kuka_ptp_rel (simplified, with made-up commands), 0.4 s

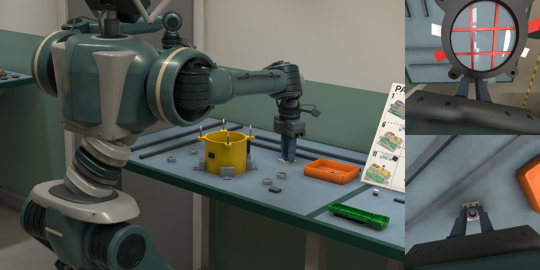R joints 87 14 -110 47 -78 73 57, 610 -149 17, 0 -1 -100, -42 -91 0, 26. L joints 99 45 -90 88 96 -97 117, 511 241 199, 0 1 -100, -96 29 0, 15. Torso joints 357. Base. Camera -1089 -1207 659, 74 61 -28, 64 -77 1

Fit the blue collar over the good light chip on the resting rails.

R: PTP_REL {A1 -0.04, A2 -0.05, A3 0.00, A4 -0.10, A5 0.00, A6 0.00, A7 -0.05}
R: GRIP(44.2)
L: GRIP(0.2)
